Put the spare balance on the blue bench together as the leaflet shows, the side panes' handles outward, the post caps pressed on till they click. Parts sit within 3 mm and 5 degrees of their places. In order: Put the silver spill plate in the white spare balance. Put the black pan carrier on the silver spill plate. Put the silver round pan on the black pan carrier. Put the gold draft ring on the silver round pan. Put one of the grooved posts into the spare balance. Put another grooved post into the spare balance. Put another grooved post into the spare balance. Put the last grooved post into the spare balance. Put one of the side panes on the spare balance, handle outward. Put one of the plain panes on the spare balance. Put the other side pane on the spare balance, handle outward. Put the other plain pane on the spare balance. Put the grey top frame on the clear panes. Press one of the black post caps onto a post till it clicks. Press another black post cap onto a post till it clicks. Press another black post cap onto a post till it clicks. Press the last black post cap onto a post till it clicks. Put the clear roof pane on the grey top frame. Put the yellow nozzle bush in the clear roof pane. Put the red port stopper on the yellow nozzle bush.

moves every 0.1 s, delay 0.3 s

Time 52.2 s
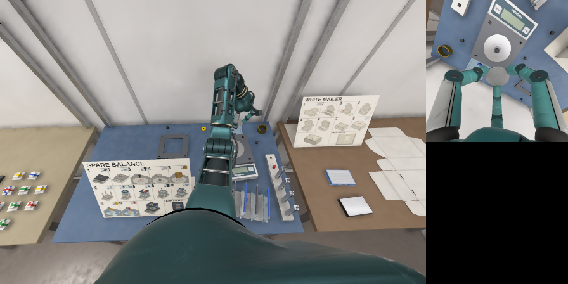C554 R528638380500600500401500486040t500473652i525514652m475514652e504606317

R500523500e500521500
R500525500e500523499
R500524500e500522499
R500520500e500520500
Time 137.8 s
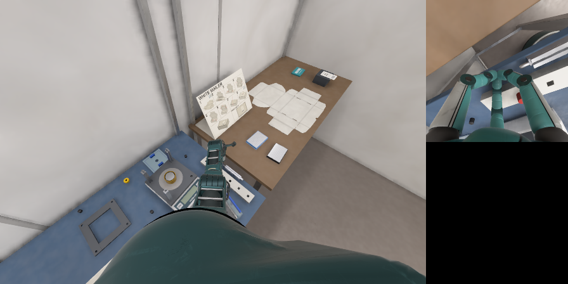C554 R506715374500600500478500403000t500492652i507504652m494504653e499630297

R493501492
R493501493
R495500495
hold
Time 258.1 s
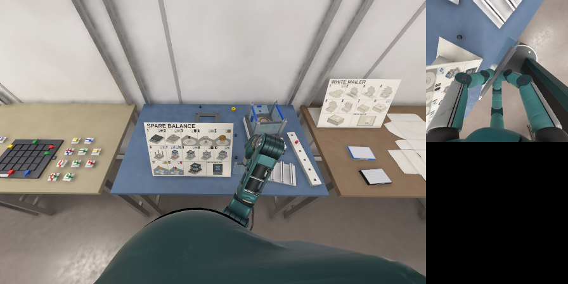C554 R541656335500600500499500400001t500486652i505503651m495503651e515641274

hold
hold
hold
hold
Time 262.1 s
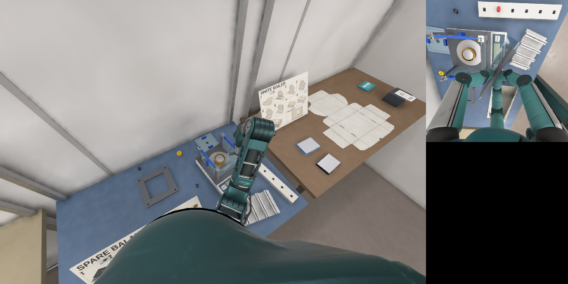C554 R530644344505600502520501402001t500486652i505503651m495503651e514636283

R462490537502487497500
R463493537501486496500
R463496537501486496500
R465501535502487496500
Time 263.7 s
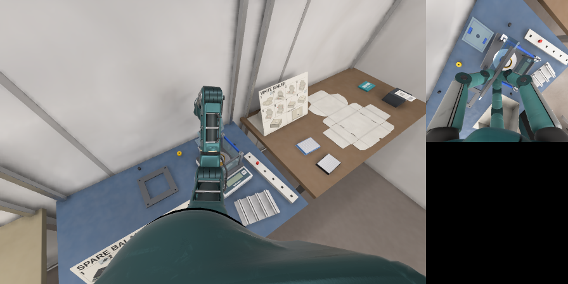C554 R496643378515598511559500419001t500486652i505503651m495503651e497624303

R499506499
R497503498
R496501497
R498500496
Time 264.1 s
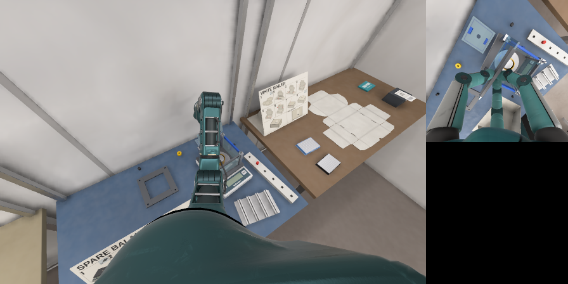C554 R496648378515598512560500420001t500486652i505503651m495503651e497626301

R502500495
R504500496499500501500
R504500497498500502500
R502502502496499505500
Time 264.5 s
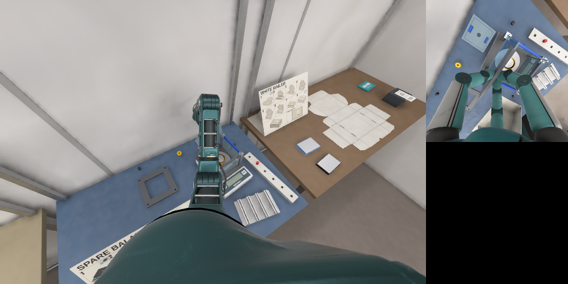C554 R495649377515598512560501420001t500486652i505503651m495503651e496627300

R501504506494498508500
R503505508493498510500
R506505507493499509500
R508504506496500506500
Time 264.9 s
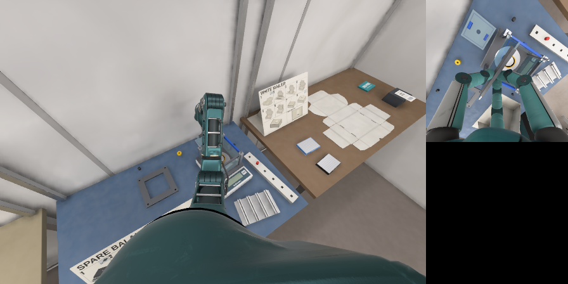C554 R496649376512599509560500420001t500486652i505503651m495503651e498627301

R507501505
R504499501500502500500
R502499499500503499500
R502500497500504500500
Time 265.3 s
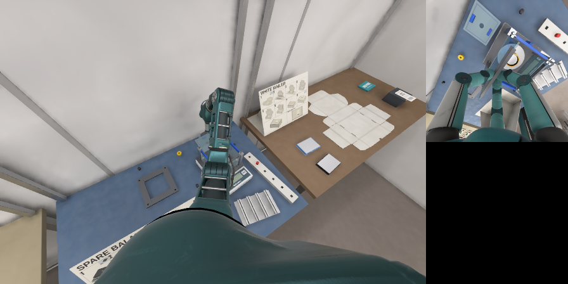C554 R497652379500600500561500421001t500486652i505503651m495503651e502622305

R502500498501504500500
R501501499500501500500
R500502501500498500500i468481468
R500506502
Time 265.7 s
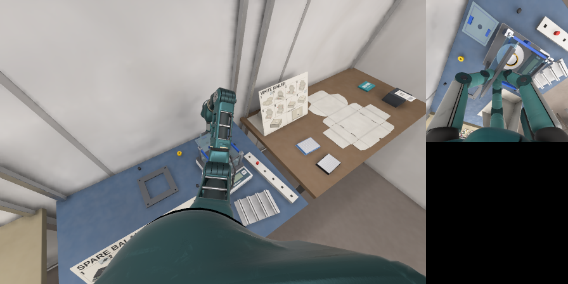C554 R499651379499600500558500419001t500486652i505503651m495503651e503622305

R500510502500499500500
hold
R499502500
hold
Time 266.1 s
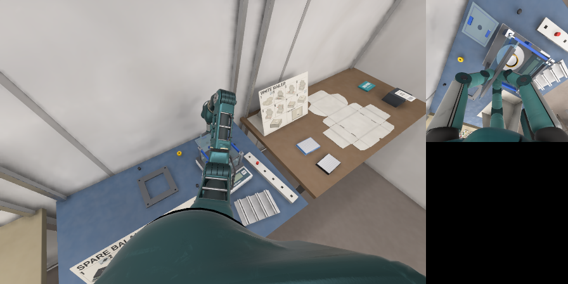C554 R499653379499600500559501419001t500486652i505503651m495503651e503622305

hold
R500513500
R500526500
R500534499
R500534500
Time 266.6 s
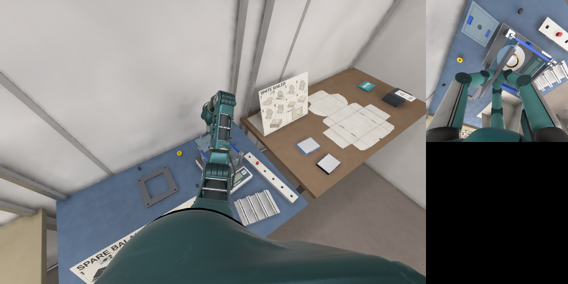C554 R499655379499600500559501419001t500486652i505503651m495503651e503622304

R500531500
R500525500
R500518500
R500513500
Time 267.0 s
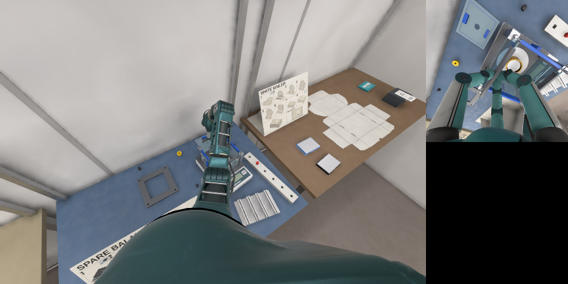C554 R499668379499600500559500419001t500486652i505503651m495503651e503625301

R500507500
hold
hold
Rt500524486i474485478m527485477
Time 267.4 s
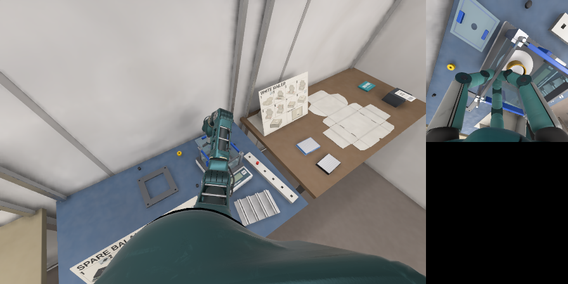C554 R499676380499600500559500419001t500486652i505503651m495503651e503627300

Rt500509496i490494494m510494494
Rt500499500i501500500m499500500
Rt500499500
Rt500499499i501501499m499501499
Rt500499499i501501499m499501499
Rt500496499i506503500m494503500
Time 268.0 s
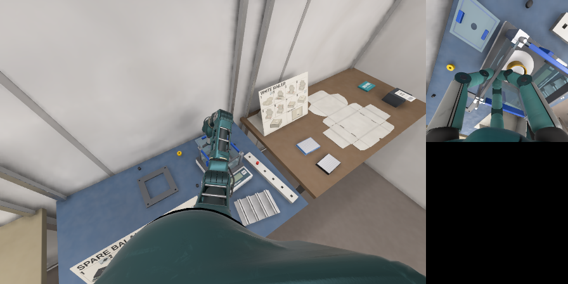C554 R499677380499600500559501419005t500483653i507504652m493504652e503627300

Rt500493500i509505501m491505501
Rt500495500m491505501
Rt500499500i506503501
R500498500t500503500
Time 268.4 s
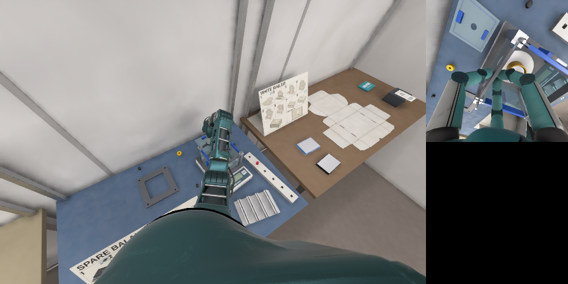C554 R499677379499600500559501419012t500480652i510506651m490506651e503627300

R500489500
R500481500
R500485499
R500494499
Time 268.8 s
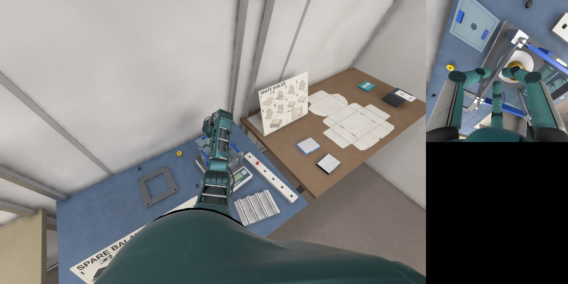C554 R499676379499600500559501419024t500478652i517510652m483510652e503627300

hold
hold
hold
R511495497500504500500t500494500i505503500m495503500
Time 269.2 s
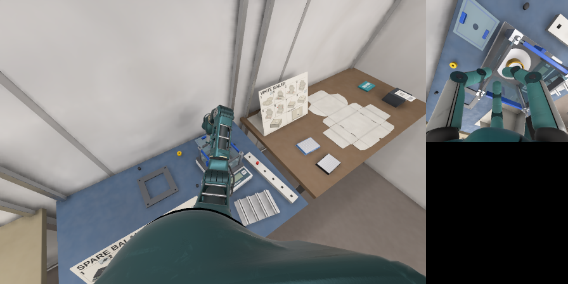C554 R499671379499600500559501419024t500479652i518510652m483510652e503626300

R522489493500510500500t500489500i510506500m490506500
R531486490500514500500t500484500i514508500m486508500
R535484489500516500500t500487500i512507500m488507500
R537484488499517499500
R536485488499517499500
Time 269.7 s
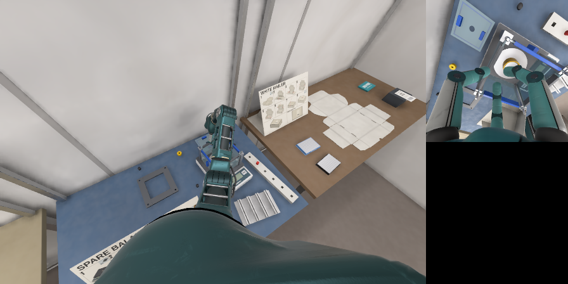C554 R504669378499600500553501415034t500474652i522512652m478512652e505627299

R536486488499517500500
R535487489500516500500
R529489491500513499500
R521491493499509499500
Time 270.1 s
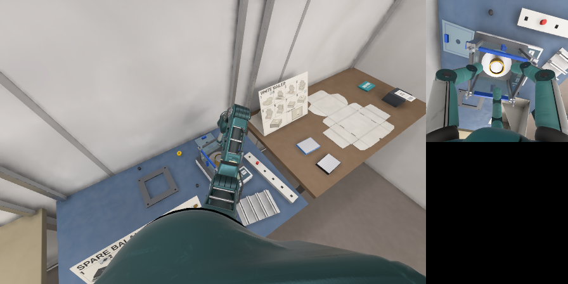C554 R519662373500600500531500405060t500461652i533519652m467519652e509629297

R512495496499505500500
R504498499500502500500
hold
hold
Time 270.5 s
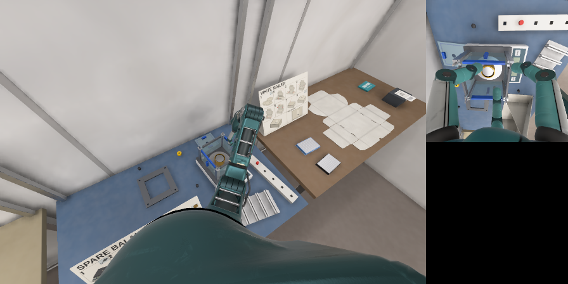C554 R531657369500600500512500401061t500461652i534519652m467519652e514629296

B500500501
B500500506
B501500517
B502500531
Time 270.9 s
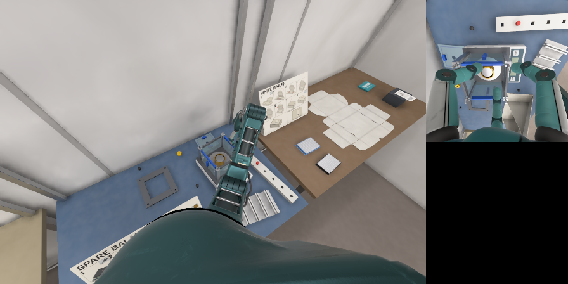C554 R532657369500600500510500401061t500461652i534519652m467519652e515628295

R498501501 B502500543
R497501501 B502500554
B503500563
B504500570
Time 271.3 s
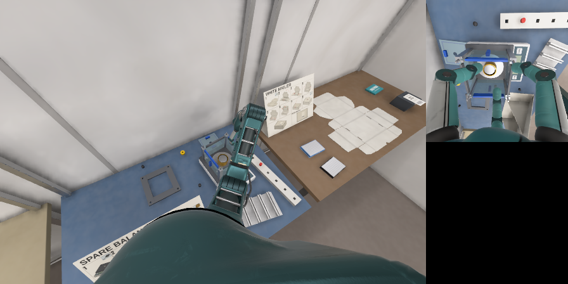C554 R532657369500600500511500401061t500461652i534519652m467519652e514628296

R499499500 B504500574
B504500577
R499500500 B504500579
B504500578
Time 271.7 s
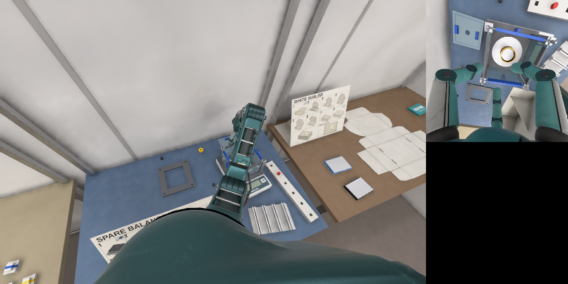C554 R532657369500600500511500401061t500461652i534519652m467519652e514628295

B504500574
B503500568
B503500561
B503500552
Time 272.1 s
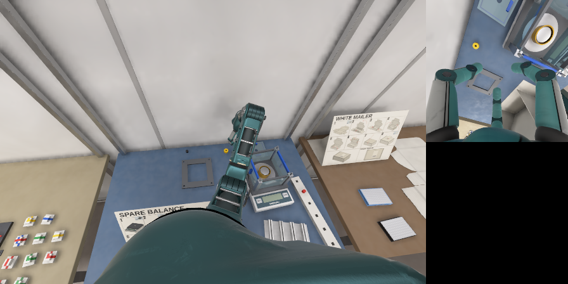C554 R532657369500600500511500401061t500461652i534519652m467519652e514628295

R502500499 B503500541
B502500529
B501500516
R502499500
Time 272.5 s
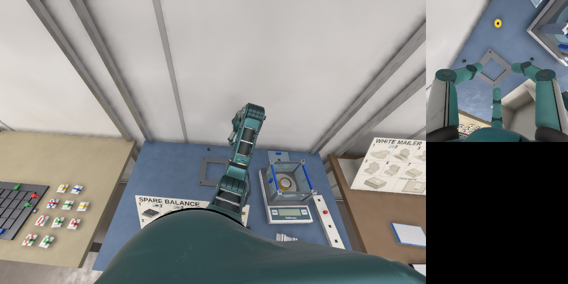C554 R532657369500600500511500401061t500461652i534519652m467519652e513628296

hold
hold
hold
hold
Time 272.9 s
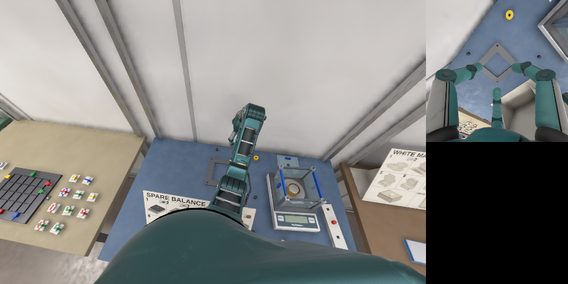C554 R532657369500600500511500401061t500461652i534519652m467519652e515628295

hold
R504514501499502500500
R509529501499503501500
R511540500498504501500
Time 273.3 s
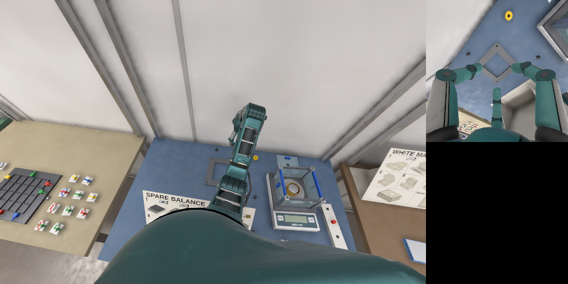C554 R532657369500600500511500401061t500461652i534519652m467519652e514628296

R511544501498504501500
R509547501498504502500
R506548500498503502500
R500548499499500501500
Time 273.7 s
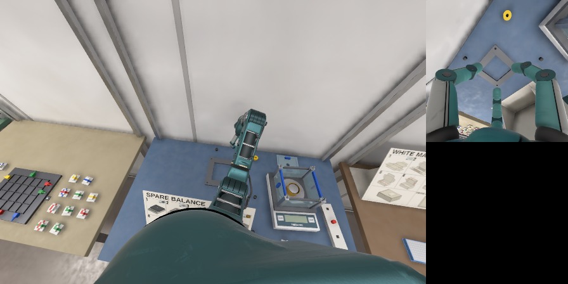C554 R535667369499600498507498400061t500461652i534519652m467519652e515629294

R495547499501498500500
R490546499503496498500
R487544499505494497500
R489537499504495497500
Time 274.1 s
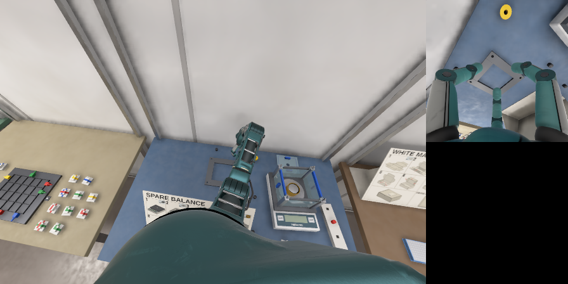C554 R538688369496600494503494400061t500461652i534519652m467519652e516629293

R494527499503498498500
R498514500
hold
R500500500
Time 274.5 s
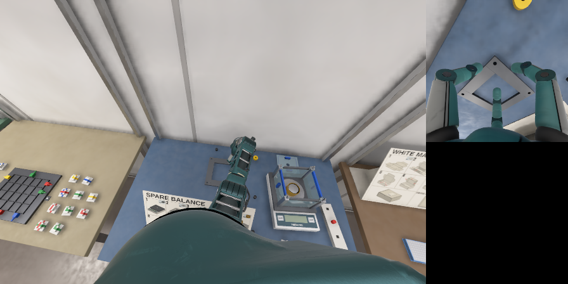C554 R533706369499600498510498401061t500461652i534519652m467519652e514631292

hold
hold
hold
hold
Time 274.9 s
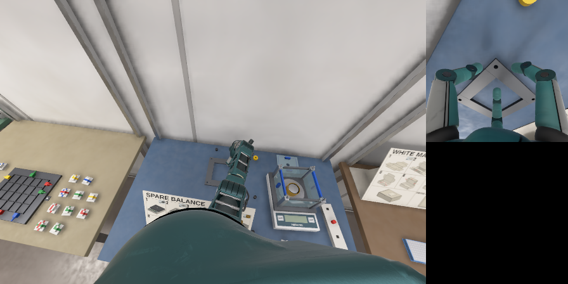C554 R533710369500600500510500401061t500461652i534519652m467519652e514631292

R499506501500499500500
R499512502
R499513502
R500511501
R500506500
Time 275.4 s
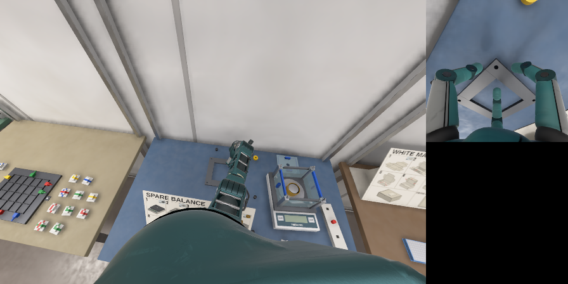C554 R533712369500600500511500401061t500461652i534519652m467519652e514631293

R500502500
hold
hold
Rt500503500i498499500m502499500
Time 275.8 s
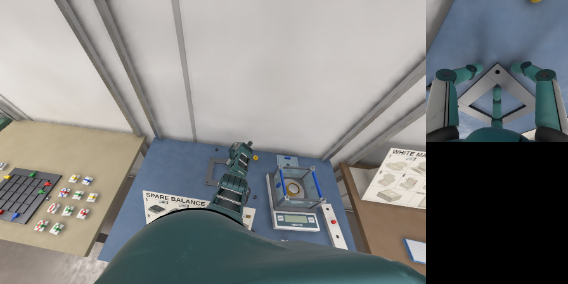C554 R533715369500600500511500401061t500461652i533519652m467519652e515627296

Rt500505500i496498500m504498500
Rt500505500
Rt500505500i496498500m504498500
Rt500505500i496498500m504498500
Rt500505500m504498500
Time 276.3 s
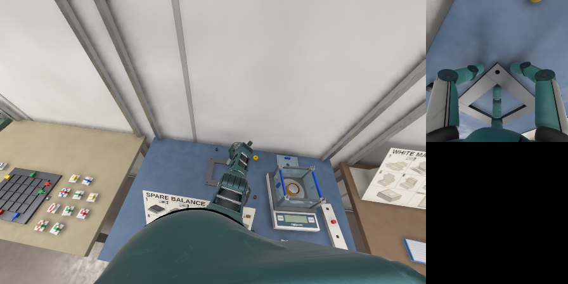C554 R533715370500600500511500401056t500465652i532518652m468518652e515627297

Rt500505500i496498500m504498500
Rt500505500m504498500
Rt500505500i497498500
Rt500500501i497498500m499500500
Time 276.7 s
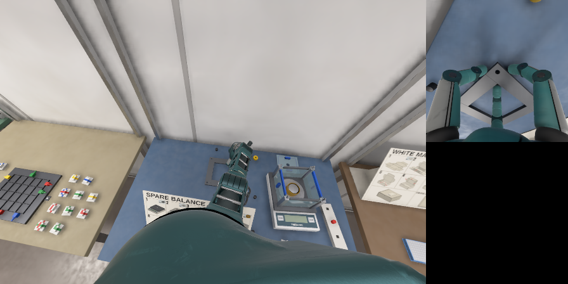C554 R533715370500600500511500401046t500471652i528516652m473516652e515627297

Rt500499500i496498500
Rt500507498i493496498m508496498
Rt500521491i478487488m524486488
Rt500532483i465480476m537479476
Rt500534480i463478472m539477472
Rt500531482i468482478m537478474
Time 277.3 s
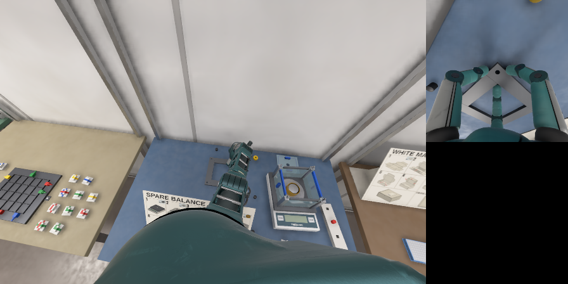C554 R533715370500600500511500401040t500473653i524514652m474515652e515627297

Rt500525485i467481476m538478473
Rt500526484i467481475m538478472
Ri466481474m539478471
R499502498
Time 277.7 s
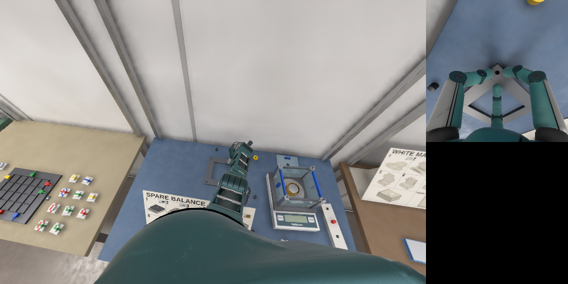C554 R533715370500600501511501401029t500482650i519511650m476514652e515627297

R499494498
R501483499499499500500
R513471500499498501500
R524464497499496501500
R530459494500493501500
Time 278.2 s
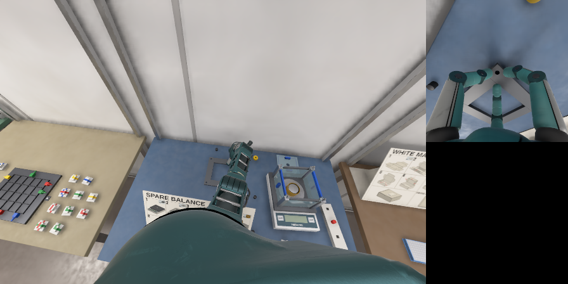C554 R533714369500600500511500401029t500482650i519511650m476514652e514629295

R529456491500491501500
R524452490500489500500
R517449490500487500500
R511448489499487500500
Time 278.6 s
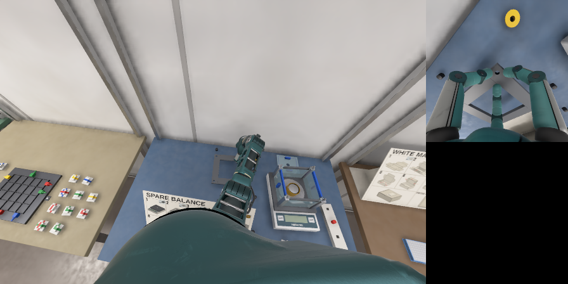C554 R542698368500600500519500402029t500482650i519511650m476514652e518630291

R508446489499487501500
R506446488499486501500
R506446487499486501500
R505446487499487501500
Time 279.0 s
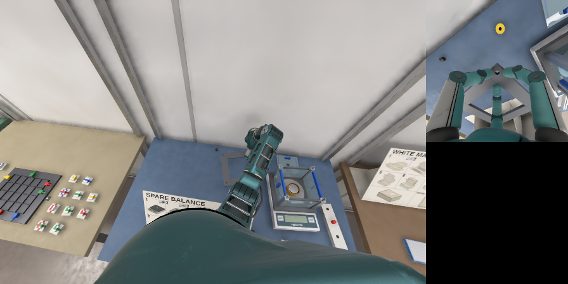C554 R549676363501600501537500407029t500482650i519511650m476514652e522630290

R505447488499487501500
R503455489499489500500
R503465492499491500500
R501480496
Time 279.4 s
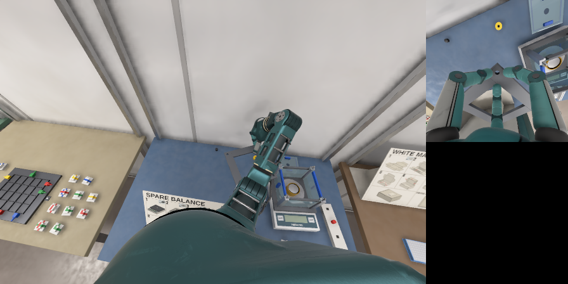C554 R551657358500600501553501415029t500482650i519511650m476514652e528626292

R500492499
hold
R500499500499500501500
hold
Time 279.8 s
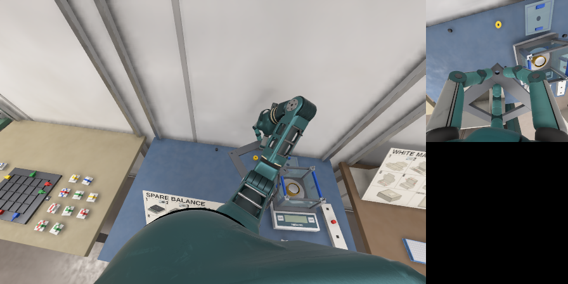C554 R553642355501600501563500423029t500482650i519511650m476514652e532621295

hold
R499500500499500500500
B495500497
B486500490
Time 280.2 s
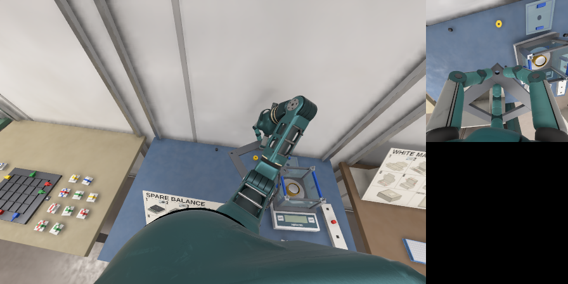C554 R553642354500600501563500423029t500482650i519511650m476514652e533620295

B475500482
R502497495 B465501474
R503496494500500501500 B456501467
R503497495 B448502463
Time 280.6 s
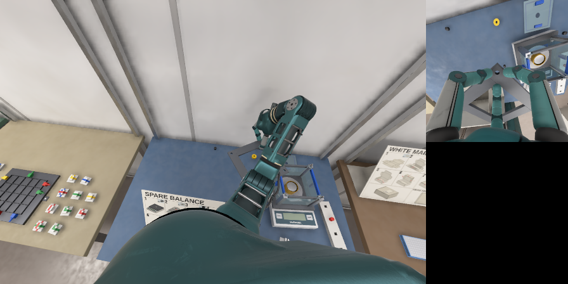C554 R553642354501600500563499423029t500481650i519511650m476514652e532620295

R501498497 B442502459
B437503455
B433503452
R500499498 B431503452
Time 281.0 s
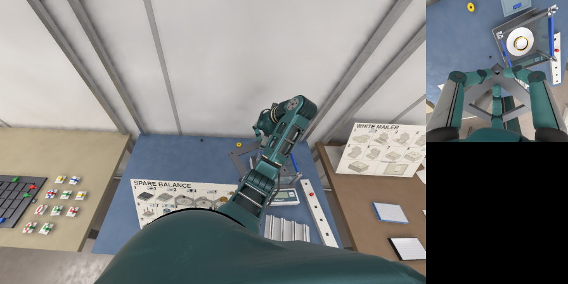C554 R553642355500600500563500423029t500481650i519511650m476514652e530620299

B431503452
B432503452
B435503454
B439503457
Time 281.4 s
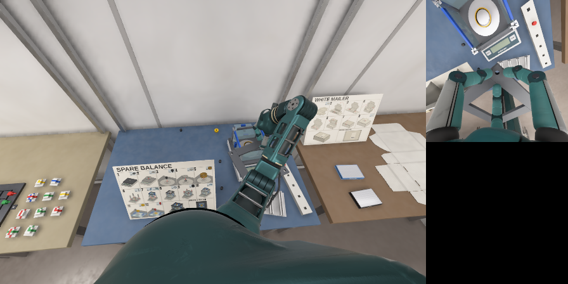C554 R553642354500600500563500423029t500481650i519511650m476514652e530620299

B445502462
B453502468
B462501473
R498500503 B471501480
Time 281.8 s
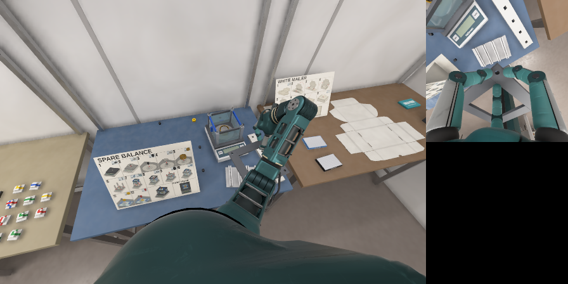C554 R553642355500600500563500423029t500481650i519511650m476514652e532620296

B480501487
R497500503
B502501499
B512501500
